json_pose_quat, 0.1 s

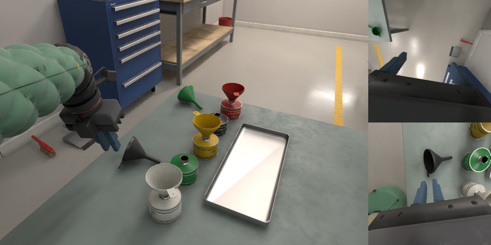R 563 -513 89, 29 -3 -96, 37 -92 14, 15. L 911 -28 460, 0 0 -100, 0 100 0, 110. Camera 269 -907 460, 69 46 -55, 56 -83 1
{"right": {"position": [0.563, -0.513, 0.089], "rotation": [0.044, 0.970, 0.195, 0.141], "gripper": 0.015}, "left": {"position": [0.911, -0.028, 0.460], "rotation": [0.001, 0.000, -1.000, -0.001], "gripper": 0.110}}

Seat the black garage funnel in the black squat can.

{"right": {"position": [0.557, -0.512, 0.085], "rotation": [0.029, 0.970, 0.196, 0.140]}, "left": {"position": [0.911, -0.028, 0.459]}}
